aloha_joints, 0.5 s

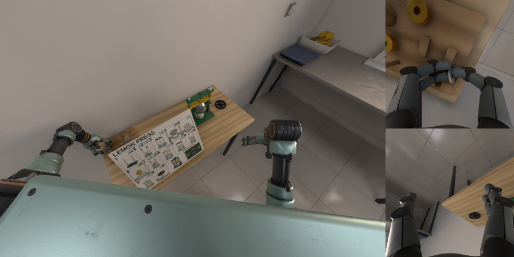R joints 0 7 126 1 -110 -89, 436 -283 194, 27 -11 -96, 1 99 -12, 126, tips 0 -75 146, 12 74 147, -12 74 147. L joints 4 49 55 65 -75 -61, 376 580 17, 4 -22 -97, -86 48 -15, 1, tips 0 12 129, 12 -6 131, -12 -6 130. Torso joints 826. Base. Camera 121 10 773, 53 6 -85, 12 -99 0
[0.068, 0.846, 0.959, 1.139, -1.312, -1.064, 0.01, 0.000, 0.012, 0.129, 0.012, -0.006, 0.131, -0.012, -0.006, 0.130, -0.005, 0.128, 2.207, 0.010, -1.925, -1.551, 1.00, 0.000, -0.075, 0.146, 0.012, 0.074, 0.147, -0.012, 0.074, 0.147, 0.826, 0.000, 0.000, 0.000]

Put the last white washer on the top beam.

[0.067, 0.847, 0.966, 1.114, -1.293, -1.211, 0.00, 0.000, 0.008, 0.128, 0.012, -0.004, 0.129, -0.012, -0.004, 0.129, -0.005, 0.128, 2.207, 0.010, -1.925, -1.551, 1.00, 0.000, -0.075, 0.146, 0.012, 0.074, 0.147, -0.012, 0.074, 0.147, 0.826, 0.000, 0.000, 0.000]
